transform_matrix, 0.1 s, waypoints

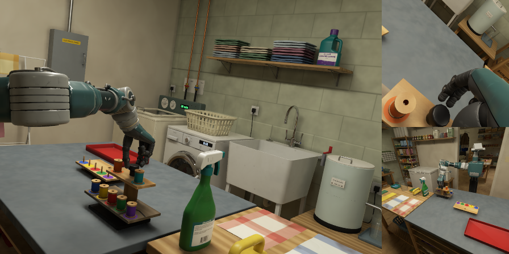R 564 -286 168, -1 0 -100, 99 13 -1, 37, tips 15 21 124, 24 73 125, 6 73 126, -10 41 64, -21 39 59. Base. Camera -45 -1072 454, 72 68 -15, 69 -71 15
matrix: -0.126 0.992 -0.007 0.564 0.992 0.126 0.003 -0.286 0.004 -0.007 -1.000 0.168; gripper: 0.037; thumb: 0.015 0.021 0.124; index: 0.024 0.073 0.125; middle: 0.006 0.073 0.126; ring: -0.010 0.041 0.064; little: -0.021 0.039 0.059
base: 0.000 0.000 0.000

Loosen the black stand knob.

matrix: 0.487 0.873 -0.006 0.565 0.873 -0.487 0.008 -0.286 0.005 -0.009 -1.000 0.168; middle: 0.006 0.072 0.126; ring: -0.010 0.040 0.065; little: -0.021 0.039 0.060
